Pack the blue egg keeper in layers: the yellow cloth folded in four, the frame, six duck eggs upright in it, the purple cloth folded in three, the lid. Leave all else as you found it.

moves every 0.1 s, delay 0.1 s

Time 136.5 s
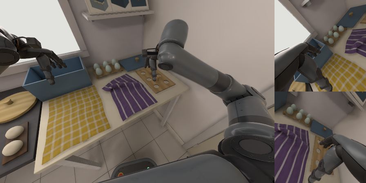C547 R516570351499600501480499598096t517487622i529606624m506607625r482607621e597568302 L410558332500600500520500402096t517513622i529394623m506393625r482393621e372560244

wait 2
Lr501511501
Lr504542495
Lr505563468
Lr504550450
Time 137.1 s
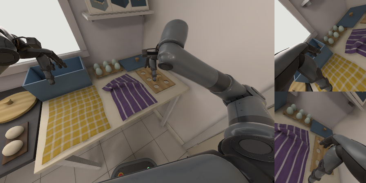C547 R516570351499600501480499598096t517487622i529606624m506607625r482607621e597568302 L410558332500600500520500402096t517513622i529394623m506393625r486438613e372560244

Lr501523457
hold
Lr500501493
Lr500499495
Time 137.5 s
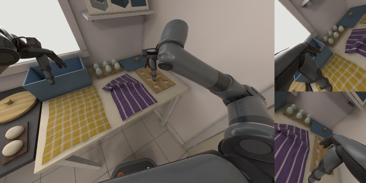C547 R516570351499600501480499598096t517487622i529606624m506607625r482607621e597568302 L410558332500600500520500402096t517513622i529394623m506393625r487461571e372560244

hold
Rr501490501
Rr504458495
Rr505437468
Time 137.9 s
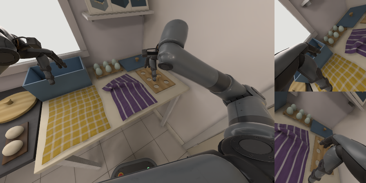C547 R516570351499600501480499598096t517487622i529606624m506607625r483599622e597568302 L410558332500600500520500402096t517513622i529394623m506393625r487460567e372560244

Rr503450449
Rr501478455
hold
Rr500500492
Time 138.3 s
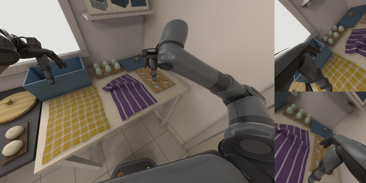C547 R516570351499600501480499598096t517487622i529606624m506607625r487540570e597568302 L410558332500600500520500402096t517513622i529394623m506393625r487460567e372560244

hold
R500498500 L500498500
R500494500e500494500 L500494500e500494500
R500488500e500488500 L500488500e500488500
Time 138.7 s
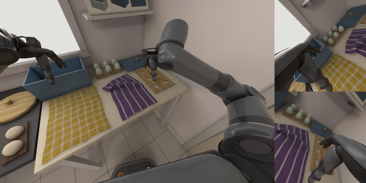C547 R516570351499600501480499598096t517487622i529606624m506607625r487540567e597568302 L410558332500600500520500402096t517513622i529394623m506393625r487460567e372560244

R500482500e500482500 L500482500e500482500
R500478499e500479501 L500478499e500479501
R500476499e499479502 L500476499e500479502
R500480500e499482501 L500479500e500482501
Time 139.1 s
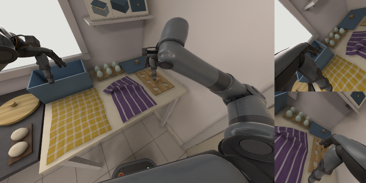C547 R516568351499600501480499598096t517487622i529606624m506607625r487540567e596567302 L410556332500600500520500402096t517513622i529394623m506393625r487460567e372559245

R500482500e500482500 L500481500e500482500
R500482500e500482499 L500483500e500482500
R500479500e500480500 L500479500e500480500
R500479500e500480500 L500479500e500479500
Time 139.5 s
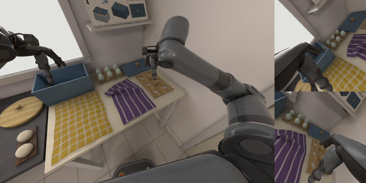C547 R516568351499600501480499598096t517487622i529606624m506607625r487540567e596567302 L410556332500600500520500402096t517513622i529394623m506393625r487460567e372559245

R500480500e500480500 L500480500e500479500
R500481500e501480499 L500481500e500480499
R500479500e500478500 L500478500e500479500
R500480499e500479500 L500479500e500480500
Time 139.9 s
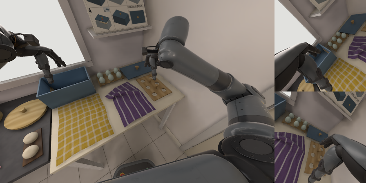C547 R516568351499600501480499598096t517487622i529606624m506607625r487540567e596567302 L410557332500600500520500402096t517513622i529394623m506393625r487460567e372559245

R500480499e500481500 L500480500e500480500
R500481500e500481499 L500481500e500480499
R500479500e500479500 L500479500e500479499
R500478500e500478500 L500479499e500479500
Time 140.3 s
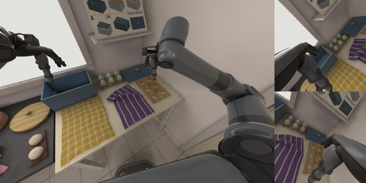C547 R516569351499600501480499598096t517487622i529606624m506607625r487540567e596567302 L410557332500600500520500402096t517513622i529394623m506393625r487460567e372559245

R501478500e500478500 L500479499e500479500
R501481500e501480499 L500481500e500480499
R500485500e501482498 L500485500e500482498
R500490500e501487498 L500490500e500487498
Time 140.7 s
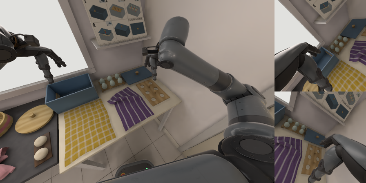C547 R516569351499600501480499598096t517487622i529606624m506607625r487540567e596568302 L410558332500600500520500402096t517513622i529394623m506393625r487460567e372559244

hold
hold
hold
hold
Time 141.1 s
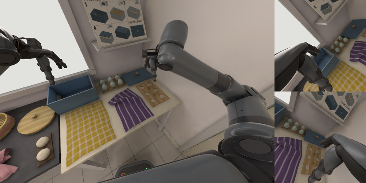C547 R516570351499600501480499598096t517487622i529606623m506607625r487540567e597568301 L410559332500600500520500402096t517513622i529394623m506393625r487460567e372560244

hold
R494508499t500503501i500497501m500497500 L506509502500503500500t500497501i500503501m500503500
R488518499t500508502i499492501m500491500 L512521505500506500500t500492502i499508501m500509500
R482527499500499500500t500512502i499489501m500488500 L517534508500509500500t500488502i499511501m500512500
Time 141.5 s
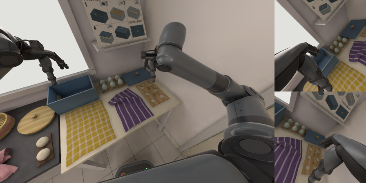C547 R514574351499600501480499598096t517490623i529602625m506603625r487540567e595569302 L412563333500600500516500401096t517510623i529398625m506397625r487460567e372562244

R478533498t500510501i499488500m500488500 L521542510500512500500t500490501i499512500m500512500
R476537497500499500500t500511500i499489500m500488500 L524546511500513500500t500489500i499511500m500512500
R475538495t500509500i499489500m500488500 L525546510500513499500t500491500i499511500m500512500
R477539493500499500500t500510500i499488500m500488500 L525546510500513499500t500490500i499512500m500512500
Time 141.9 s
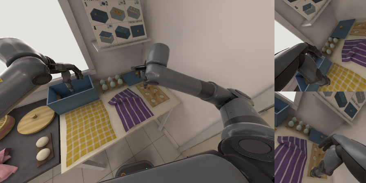C547 R504589350500600500479500598066t517505624i527587625m506587625r487540567e591576303 L422582338500600500498500400066t517496624i527413625m506413625r487460567e374570244

R479540491500498500500t500510500i499490500m500490500 L523547510500513500500t500490500i499510500m500510500
R484541492t500509500i500495500m500495500 L521548509501511500500t500491500i500505500m500505500
R489543493500498500500t500500499 L517549507501509499500t500500499
R494544493t500509499i499493499m500493499r500500498 L512551505500506499500t500491499i499507499m500507499r500500498
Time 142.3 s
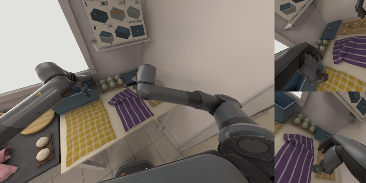C547 R497607347500600500476500597047t517514624i526578625m506578625r487540567e588583301 L431602342500600500481500402048t517486624i526422625m506422625r487460567e378579245

R498545494500498501500t500502500i500499500m500499500r500500499e506513487 L507552502500504500500t500498500i500501500m500501500r500500501
R500543495500498501500t500507499i500497499m500496499e507511487 L503552500t500493499i500503499m500504499r500500499
R501539496t500499500i500503500m500502500r500500501e505510488 L501549500t500501500i500497500m500498500r500500501
R501532496500499500500 L500539500
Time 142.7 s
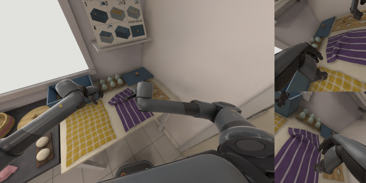C547 R496626345500600500474500597039t517519623i526574624m506575624r487540566e590589296 L433625342500600500477500403039t517481623i526426624m506425624r487460566e381588242

R501524497 L499527500
R500512499500499500500 L500514499
L500504499
R500499500
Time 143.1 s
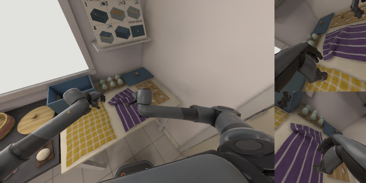C547 R496632344500600500473500596043t517517623i526577624m506576624r487540566e590591294 L433632342500600500477500403043t517483623i526423624m506424624r487460567e382590240

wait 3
B500500504
B501500514
L500500500 B503500530
R498500500 L499500500 B505500546
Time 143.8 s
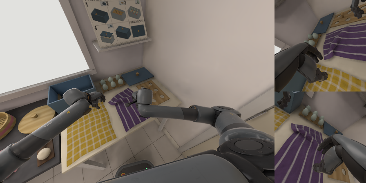C547 R496632344500600500473500596043t517517623i526577624m506576624r487540566e588590296 L432632342500600500478500403043t517483623i526423624m506424624r487460567e381590239

L497501500 B506500559
B506500567
B507500571
R500499499 B507501573
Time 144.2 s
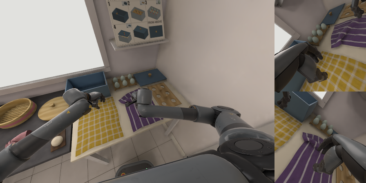C547 R496632344500600500473500596043t517517623i526577624m506576624r487540566e588591297 L432632342500600500478500403043t517483623i526423624m506424624r487460567e382590237

L500499499 B507500571
B506500565
B506500556
L501500500 B505500544
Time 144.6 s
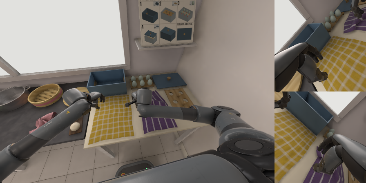C547 R496632344500600500473500596043t517517623i526577624m506576624r487540566e588591296 L432632342500600500478500403043t517483623i526423624m506424624r487460567e382590237

B503500529
L502499501 B501500512
R503500499 L503499500
hold
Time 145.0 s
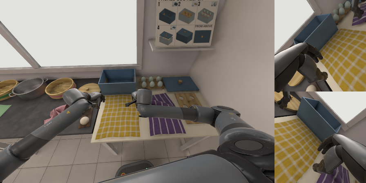C547 R496632344500600500473500596043t517517623i526577624m506576624r487540566e590591294 L433632342500600500477500403043t517483623i526423624m506424624r487460567e383590240

R501500500
hold
hold
hold
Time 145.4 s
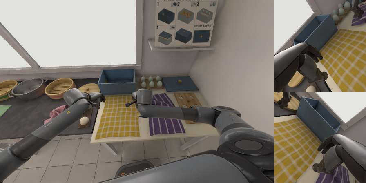C547 R496632344500600500473500596043t517517623i526577624m506576624r487540566e590591294 L433632342500600500478500403043t517483623i526423624m506424624r487460567e382590240

hold
R498510502 L498509499
R496521505 L496519499
R497529504 L496529500
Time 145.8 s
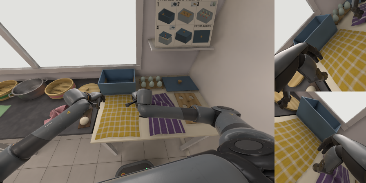C547 R496635345500600500473500596043t517517623i526577624m506576624r487540567e589592294 L432635342500600500477500403043t517483623i526423624m506424624r487460567e383592239

R499533501 L499533500
R500536499 L501535500
R501535499 L501535499
R500534499e497508494 L500534499
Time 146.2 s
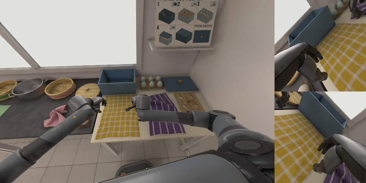C547 R495647345500600500473501596043t517517623i526577624m506576624r487540567e588596291 L432647342500600500477500403043t517483623i526423624m506424624r487460567e385595238

R500531500 L500531500
R500523500 L500523500
R500515499 L500516500
R500511500 L500511499
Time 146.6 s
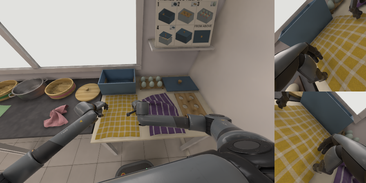C547 R496661345500600500473501596043t517517623i526577624m506576624r487540567e585600288 L432661342500600500477500403043t517483623i526423624m506424624r487460567e390600237

R500509500 L500509499
R500505500 L500505500
hold
hold
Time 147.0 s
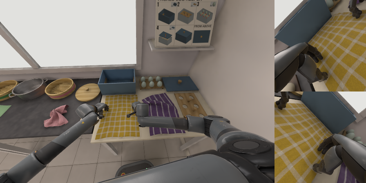C547 R495663346500600500473500596043t517517623i526577624m506576624r487540567e585600289 L432664342500600500477500403043t517483623i526423624m506424624r487460567e390601237

R500505500m500501501 L500504501
Lm500499501
Ri500501501 L499505500
hold
Li500499501m500498501
hold
